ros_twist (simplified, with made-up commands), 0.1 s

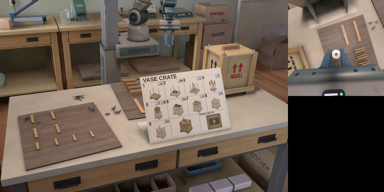R 64 -520 325, -11 -38 -92, -97 26 1, 23. Base. Camera -598 -1981 776, 30 85 -44, 94 -33 1

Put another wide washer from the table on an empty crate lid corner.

twist: {linear: {x: 0.233, y: 0.034, z: 0.001}, angular: {x: 0.00, y: 0.00, z: 0.00}}
gripper: {position: 0.018}
cmd_vel: {linear: {x: 0.000, y: 0.000}, angular: {z: 0.00}}
